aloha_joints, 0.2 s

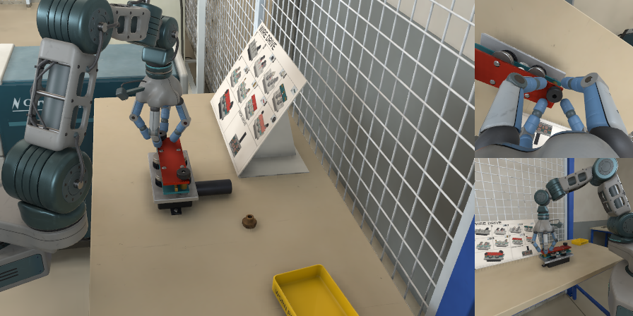R joints 47 -82 19 98 0 63 -16, 492 107 113, 0 0 -100, 62 78 0, 44, tips 0 -31 158, 32 0 158, 0 31 158, -32 0 158. Torso joints 576. Base. Camera 24 -908 773, 48 69 -54, 84 -54 6
[0.817, -1.437, 0.336, 1.711, -0.004, 1.092, -0.271, 0.27, 0.000, -0.031, 0.158, 0.032, 0.000, 0.158, 0.000, 0.031, 0.158, -0.032, 0.000, 0.158, 0.576, 0.000, 0.000, 0.000]

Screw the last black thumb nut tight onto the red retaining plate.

[0.810, -1.428, 0.336, 1.712, -0.008, 1.093, -0.751, 0.27, 0.000, -0.031, 0.158, 0.031, 0.000, 0.158, 0.000, 0.031, 0.158, -0.031, 0.000, 0.158, 0.576, 0.000, 0.000, 0.000]
